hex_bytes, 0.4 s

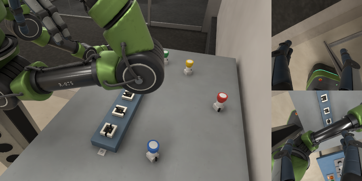R -225 160 394, 10 99 3, 85 -7 -52, 126, tips 0 -75 146, 12 74 147, -12 74 147. L -39 815 1193, 6 100 5, 65 0 -76, 126, tips 0 75 145, 12 -74 147, -12 -74 147. Base. Camera 1376, -2 66 75, 100 3 0

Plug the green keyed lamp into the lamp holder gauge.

8278246198008008000008008008008008008008008008008277FD611800800800000800800800800800800800800800800800800
